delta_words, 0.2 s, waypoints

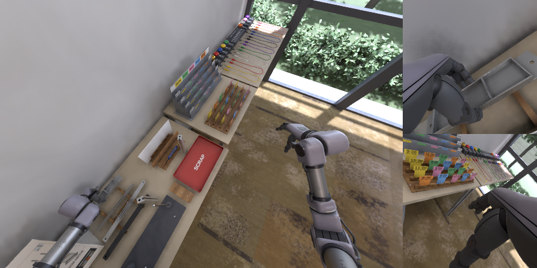R 400 598 277, 0 100 0, 0 0 100, 96, tips 15 -12 123, 26 105 124, 5 106 125, -16 106 122, -40 102 103. L -562 829 26, 18 98 -11, 86 -21 -46, 48, tips 14 -16 124, 23 -79 125, 5 -79 125, -12 -42 56, -28 -40 51. Base. Head 0 63. Camera 891, 0 89 45, 100 0 0

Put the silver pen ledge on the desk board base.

R right 0t500500500 L right 4 up 5 away 4 tipaway 0 close 15t503471493i499514498m500515496r500500501l500500501
